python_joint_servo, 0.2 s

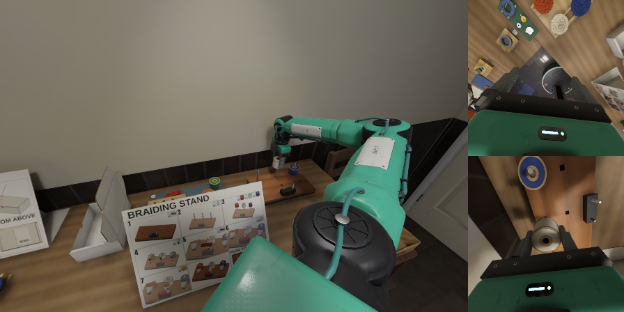R joints 80 98 -97 79 -86 74 -70, 368 -789 127, 0 0 -100, -77 64 0, 53. L joints 112 51 -99 89 104 -98 38, 624 336 377, 0 0 -100, 0 -100 0, 110. Torso joints 733. Base. Head -53 35. Camera 107 -72 681, 49 -65 -58, -80 -60 0
right.servo_j([1.403, 1.706, -1.690, 1.377, -1.495, 1.292, -1.213])
right.gripper.move(0.053)
left.servo_j([1.956, 0.886, -1.736, 1.553, 1.811, -1.709, 0.665])
left.gripper.move(0.110)
torso.move(0.733)
base.move(0.000, 0.000, 0.000)
head.move(-0.927, 0.611)

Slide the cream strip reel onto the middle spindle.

right.servo_j([1.395, 1.700, -1.697, 1.371, -1.490, 1.279, -1.207])
right.gripper.move(0.043)
